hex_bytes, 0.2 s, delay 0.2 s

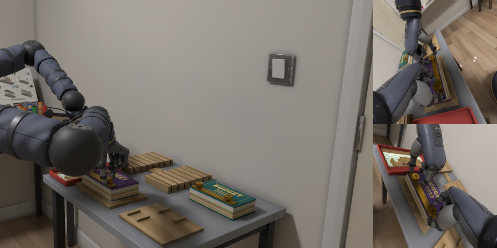R -211 405 1082, 0 100 -1, 26 1 97, 21, tips 15 22 124, 15 72 125, 7 44 73, -9 39 65, -21 39 59. L -289 405 1172, 0 100 0, -77 0 64, 21, tips 15 -22 125, 15 -72 125, 6 -43 73, -10 -41 64, -22 -39 57. Base. Camera 482, 1 21 98, 100 -4 0

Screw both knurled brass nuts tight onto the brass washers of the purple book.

8048058027FB8044A3C968008008008008008008008008008008008008008008007FB7FA8057FB80649DC9180080080080080080080080080080080D8077FE801813800800800
